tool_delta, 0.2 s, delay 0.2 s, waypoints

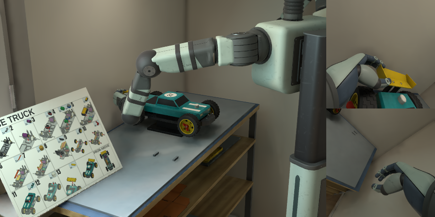R 419 560 2096, 0 100 0, -70 0 71, 17, tips 12 25 104, 20 54 106, 5 54 105, -8 34 56. L -149 622 1870, 38 10 92, 92 4 -38, 28, tips 12 -16 104, 20 -58 105, 5 -56 105, -8 -35 49. Base. Camera 772, 0 35 94, 100 1 0

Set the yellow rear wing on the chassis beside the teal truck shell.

R499500500500500500501t499500500i500500500m500501500r500500500 L496500500500500500485t502495500i499504499m500503499r500499499 B500500500
